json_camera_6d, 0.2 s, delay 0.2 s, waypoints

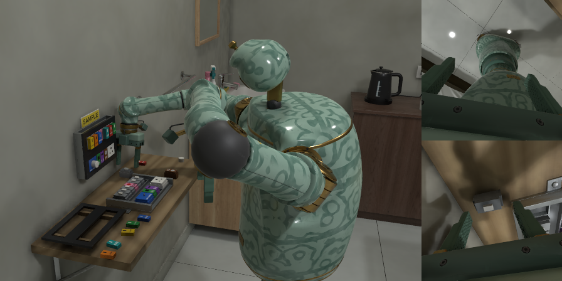R -317 86 1662, -8 98 18, 95 13 -30, 66. L -14 106 1029, -2 94 35, -15 -34 93, 110. Base. Camera 1567, 2 -94 -35
{"right": {"position": [-0.317, 0.086, 1.662], "rotation": [0.315, -0.146, 0.938, 0.946, 0.132, -0.297], "gripper": 0.066}, "left": {"position": [-0.014, 0.106, 1.029], "rotation": [-0.989, 0.035, -0.144, -0.148, -0.344, 0.927], "gripper": 0.110}, "base": [0.000, 0.000, 0.000]}

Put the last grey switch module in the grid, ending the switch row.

{"right": {"position": [-0.317, 0.102, 1.669], "rotation": [0.318, -0.153, 0.936, 0.945, 0.131, -0.299], "gripper": 0.066}, "left": {"position": [-0.014, 0.106, 1.029], "rotation": [-0.989, 0.035, -0.144, -0.148, -0.344, 0.927], "gripper": 0.110}, "base": [0.000, 0.000, 0.000]}
